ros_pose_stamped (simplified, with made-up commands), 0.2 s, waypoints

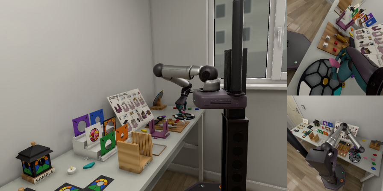R 219 -288 58, 1 -7 -100, 53 84 -6, 14, tips 18 26 107, 17 65 108, 6 45 63, -10 42 56, -22 41 51. Base. Camera 258 1208 485, 18 -97 -18, -98 -17 -6
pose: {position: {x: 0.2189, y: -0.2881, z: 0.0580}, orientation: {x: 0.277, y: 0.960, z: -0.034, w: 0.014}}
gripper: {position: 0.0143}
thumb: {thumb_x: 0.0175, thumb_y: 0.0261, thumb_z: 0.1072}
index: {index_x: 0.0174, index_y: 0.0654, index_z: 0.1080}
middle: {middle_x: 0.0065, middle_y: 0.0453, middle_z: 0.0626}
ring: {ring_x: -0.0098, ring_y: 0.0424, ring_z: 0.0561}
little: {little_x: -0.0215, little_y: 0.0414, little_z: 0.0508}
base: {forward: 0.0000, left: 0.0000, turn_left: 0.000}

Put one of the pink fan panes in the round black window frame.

pose: {position: {x: 0.2229, y: -0.2784, z: 0.0285}, orientation: {x: 0.183, y: 0.983, z: -0.017, w: -0.009}}
gripper: {position: 0.0000}
thumb: {thumb_x: 0.0172, thumb_y: 0.0320, thumb_z: 0.1045}
index: {index_x: 0.0183, index_y: 0.0577, index_z: 0.1049}
middle: {middle_x: 0.0065, middle_y: 0.0445, middle_z: 0.0632}
ring: {ring_x: -0.0099, ring_y: 0.0431, ring_z: 0.0552}
little: {little_x: -0.0212, little_y: 0.0414, little_z: 0.0508}
base: {forward: 0.0000, left: -0.0002, turn_left: 0.000}
